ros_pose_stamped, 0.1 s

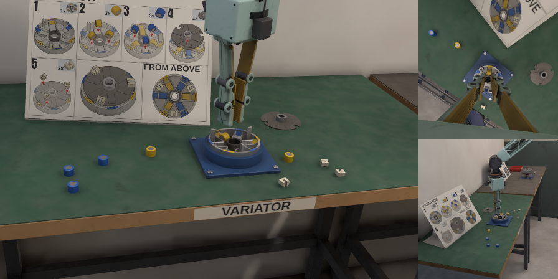R 871 292 99, 1 0 -100, 51 -86 0, 19. Camera -11 604 529, 84 -26 -47, -25 -96 7
pose: {position: {x: 0.8707, y: 0.2924, z: 0.0989}, orientation: {x: -0.965, y: -0.262, z: -0.004, w: 0.000}}
gripper: {position: 0.0190}

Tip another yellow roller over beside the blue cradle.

pose: {position: {x: 0.8709, y: 0.3192, z: 0.1249}, orientation: {x: -0.953, y: -0.299, z: -0.054, w: 0.007}}
gripper: {position: 0.0250}
